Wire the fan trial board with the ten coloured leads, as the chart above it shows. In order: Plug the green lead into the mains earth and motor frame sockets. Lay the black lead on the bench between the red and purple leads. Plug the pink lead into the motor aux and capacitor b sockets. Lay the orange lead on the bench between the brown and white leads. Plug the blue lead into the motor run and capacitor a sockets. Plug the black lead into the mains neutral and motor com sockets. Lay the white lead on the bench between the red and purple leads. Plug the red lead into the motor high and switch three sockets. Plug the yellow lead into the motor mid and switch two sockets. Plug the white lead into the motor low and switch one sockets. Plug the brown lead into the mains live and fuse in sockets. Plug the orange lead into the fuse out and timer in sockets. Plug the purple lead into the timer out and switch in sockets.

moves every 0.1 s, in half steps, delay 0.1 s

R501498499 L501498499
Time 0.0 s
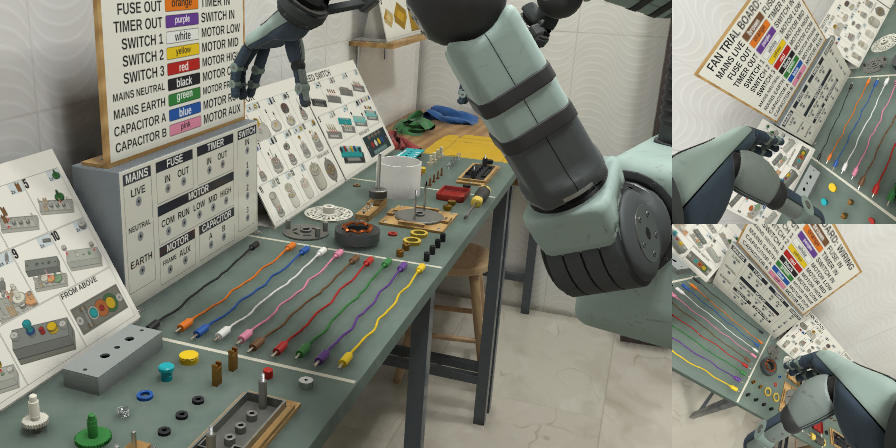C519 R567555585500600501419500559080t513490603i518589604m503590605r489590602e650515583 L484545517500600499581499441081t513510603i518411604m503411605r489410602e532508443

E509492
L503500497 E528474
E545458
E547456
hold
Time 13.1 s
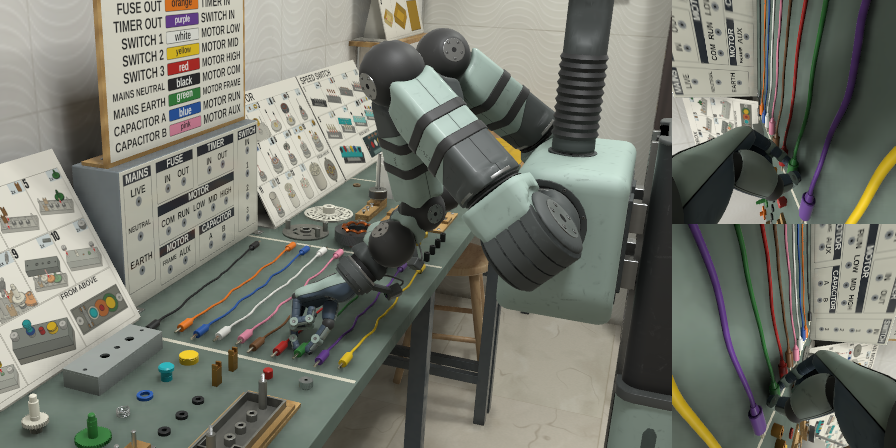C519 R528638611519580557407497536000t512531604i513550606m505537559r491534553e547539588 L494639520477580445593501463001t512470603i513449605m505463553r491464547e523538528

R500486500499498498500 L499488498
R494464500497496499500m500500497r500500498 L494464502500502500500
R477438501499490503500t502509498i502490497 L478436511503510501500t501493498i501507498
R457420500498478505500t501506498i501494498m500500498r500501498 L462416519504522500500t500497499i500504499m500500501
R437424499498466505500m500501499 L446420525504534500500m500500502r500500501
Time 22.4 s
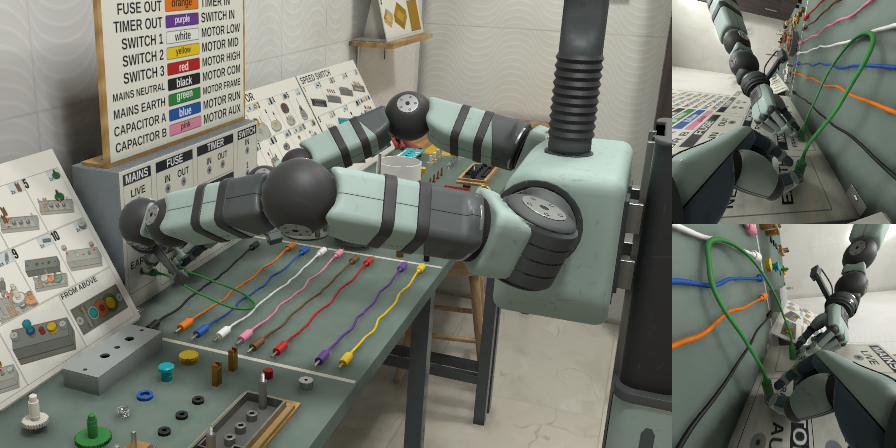C519 R438627580438578507460476412001t515530604i514552605m505537553r491536547e539568619 L431622558458582539466525410002t513470604i513448605m506463553r491464547e496566477

R574430525504534494500i499504500m500498506 L552450469493458498500m500501506r500501504
R560456539504540494500t499495500i499502500m500498506r500499504 L532470472490450497500t500505500m500501507r500500506
R543478550503544492500m500500505r500499504 L514486480490448497500t500503501r500501505
R534486555505544492500m500501503r500499504 L505492485490448497500m499499504r500501504
R532490554505544492500m500501503 L502494484490448497500m499500502r500501503
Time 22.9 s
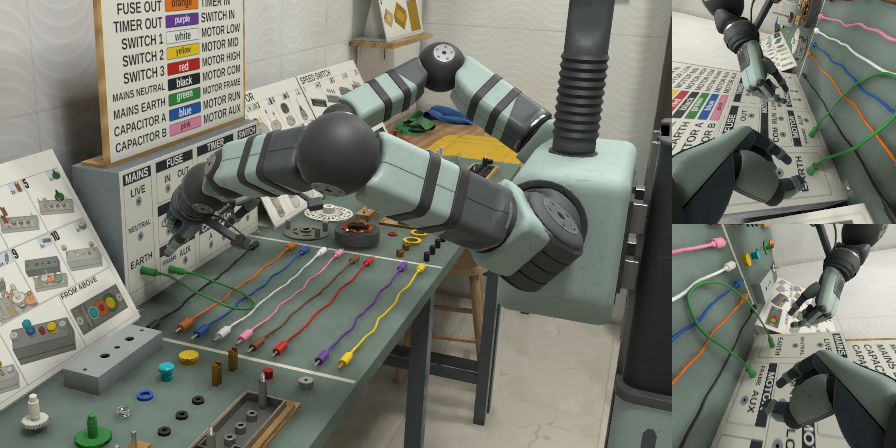C519 R454612588447580528433481429010t513523604i513556605m506535559r491534552e552547624 L441612549448584514504519402010t513477604i513444605m506464560r491465552e506551465

R531492552505542492500t499500500r500500502 L502492484490448497500m500500502
R530494555505542492500 L499494486491448499500m500500501
R527498558503544492500e495492482 L495496487489448500500e499476565
R523502560503544492500 L495500487489448498500
R519506559505544492500 L493506488490448497500
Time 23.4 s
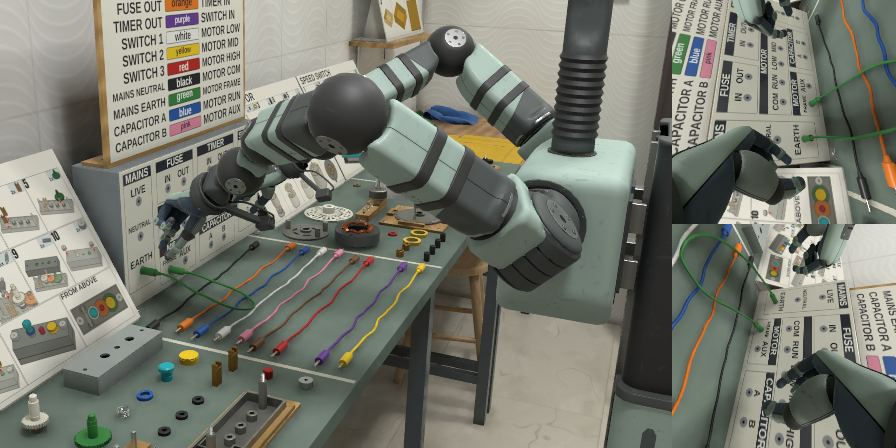C519 R463611604469582548409488461011t513523604i513556605m506536562r491534555e554540620 L440611544450585481550510414011t512477605i513444605m505464562r491466555e508542476

R515510561505542492500 L490512487491448499500
R511520562506542493500 L490520487491448499500
R498540567506542493500 L487542488491450499500
R485560566504538494500 L483562489491452499500
R480568553502528495500 L484570493493464498500
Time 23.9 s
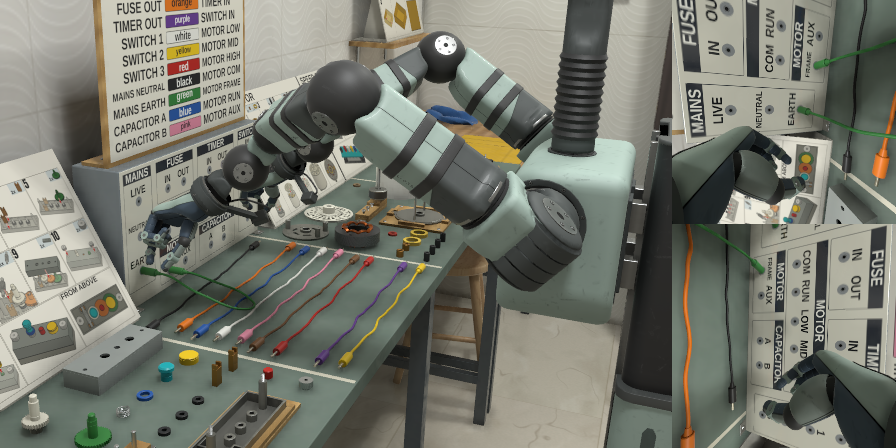C519 R466616621496581559400495499011t512523604i513556605m506536562r491534555e548544613 L437616539468583454584503446011t512477605i513444605m505464562r491466555e506543499

R485566534503518497500 L492566497496478500500
R495546515502510499500 L499548496498490501500
R501528504 L502530495
R503512501 L503514497
hold
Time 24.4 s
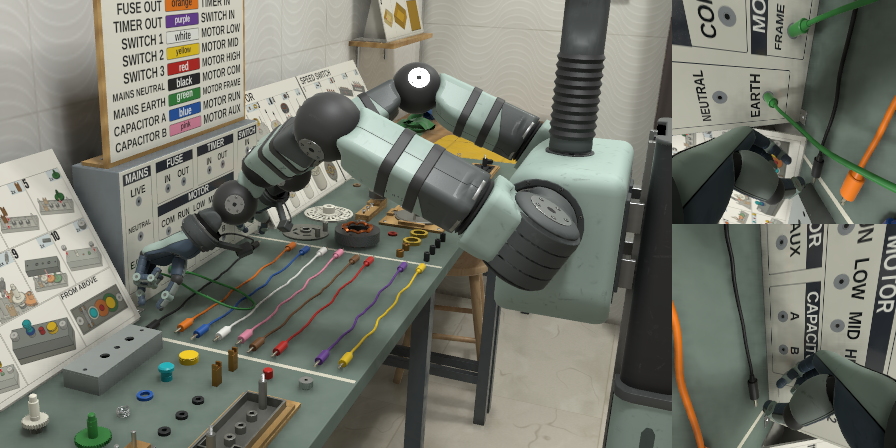C519 R463630629508580559401498515011t512523604i513556605m506536562r491534555e540556610 L434631538478581445593500463011t512477605i513444605m505464562r491466555e503554511

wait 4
L504498499
hold
hold
R502512495501506497500 L504514499
R502522493501512497500 L506528500
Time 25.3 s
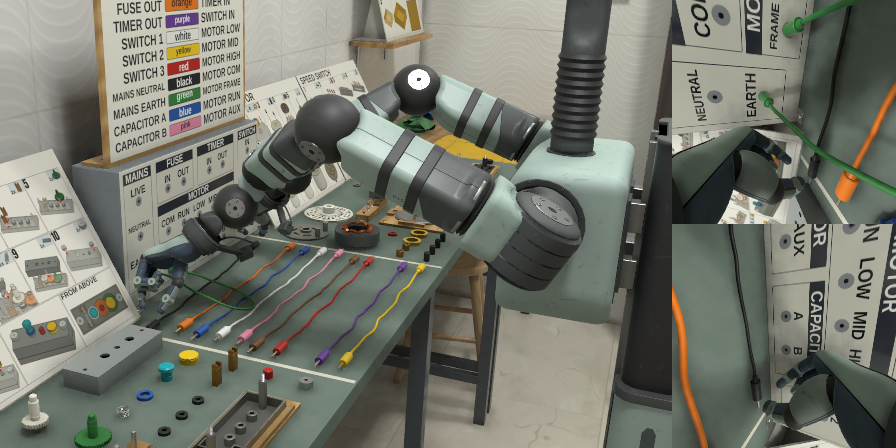C519 R463631629507580559401498515011t512523604i513556605m506536562r491534555e540556610 L435632538478581445593500463011t512477605i513444605m505464562r491466555e503554511

R502526493 L504532500
R501524497 L502524499
R504518500 L504516500
R504510500 L504510500
R504504500 L504506499
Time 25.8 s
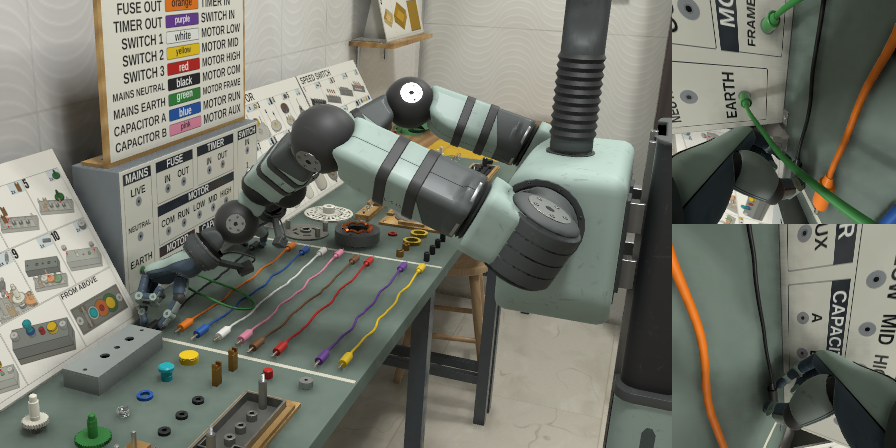C519 R462637628511580559402499520011t512523604i513556605m506536562r491534555e537561607 L435639538478581446593500463011t512477605i513444605m505464562r491466555e501558512

hold
R502502499
Ri500499500 Lt501500500
Lt501498500i500501500
Rt500504500i500495500 Lt501495500i500504500
Rt501504500
Ri501495500 Lt501495500i500505500
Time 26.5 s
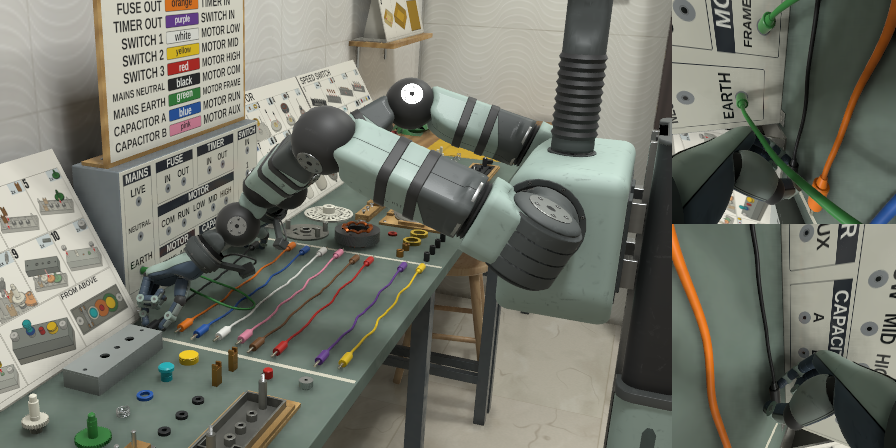C519 R463637628511580559402499520010t512523604i512556605m506536562r491534555e537562607 L435639538478581445593500463009t511476605i513445605m505464562r491466555e501559513

Rt501503501i501493500 Lt501495500i501505500
Rt500503501 Lt501495500i501506500
Rt500504500i501492499 L502502499t501495500i501507500
Rt500506500i501491499 Lt501499499i501505499e495512498
Rt501503499i501495499 Lt501495498i501507497
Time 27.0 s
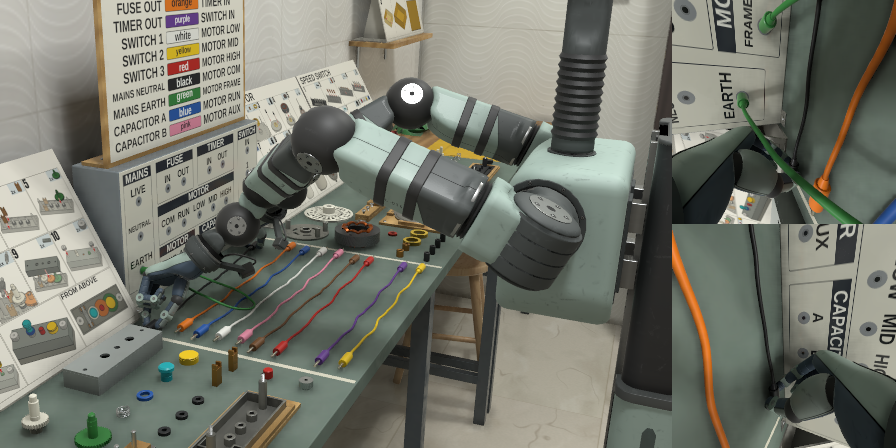C519 R462637628511580559402498520003t512528605i513551606m506536562r491534555e537562607 L435639538478581446593501463002t512471605i513448606m505464562r491466555e501559513

Rt501507498i502491497r500500499 L503502497499500498500t501490497i502511496m500500498r500500498
Rt501511496i502488495m500500498r500500497 L504502499t501487496i502513495m500500497
Rt501513495i502485494m500500497 Li502512496r500500497
Rt501512496 Lm500500497
Ri503485495m500500497r500500498 Lr500500498
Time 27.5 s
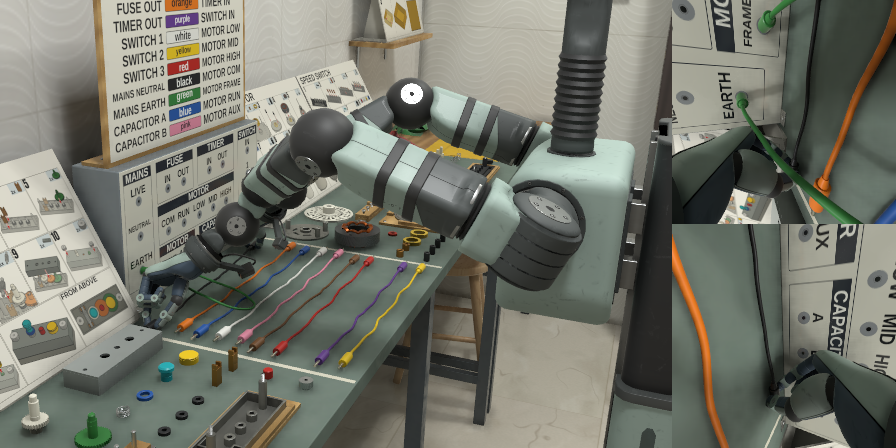C519 R462637628511580559402498520001t512530605i513550606m506536560r491534553e537562607 L435639538478581445593500463000t512470604i513450606m505464560r491466553e501559512

Rm500500497r500500498 Lm500500497r500500498
Rr500500498
Lm500500497r500500498
R504506499m500500497r500501498
Lm500500498r500499498
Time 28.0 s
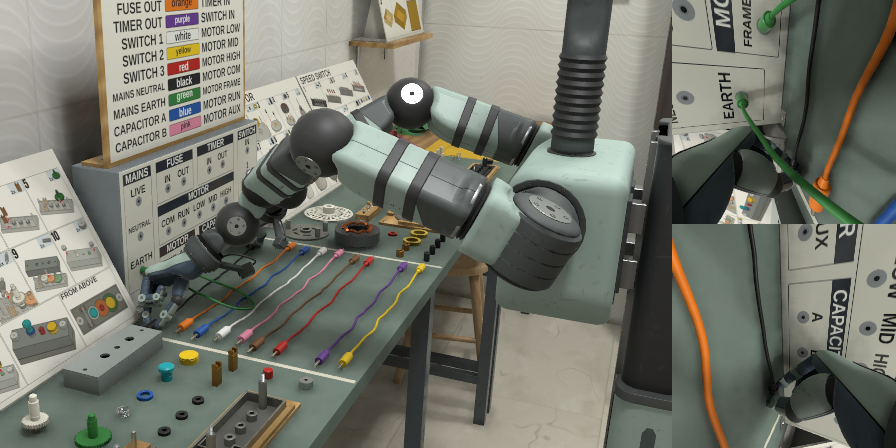C519 R462637629511580559402498520001t512530604i514550606m506537557r491534550e537562607 L435639538478581445593500463000t512470604i513450606m505463556r492466550e501559512

hold
Rt502512496m500501498r500501498 Lm500499498r500499498
hold
hold
R513486495 L512482498
R529468491499502498500e511476513 L523464493
